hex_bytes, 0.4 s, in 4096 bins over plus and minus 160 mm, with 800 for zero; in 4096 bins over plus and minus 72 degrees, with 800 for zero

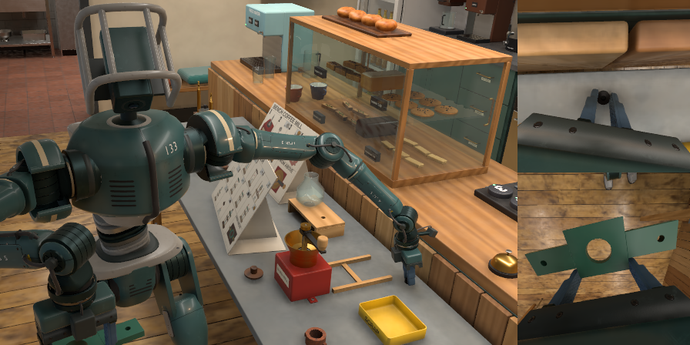R -262 648 682, -1 100 0, 83 0 56, 83. L 481 967 1386, 20 98 4, 11 1 -99, 21. Base. Camera 982, 1 42 91, 100 -3 0

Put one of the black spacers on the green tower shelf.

8008008008008008005937DC84A6917FA7FD7FFDFD800800800
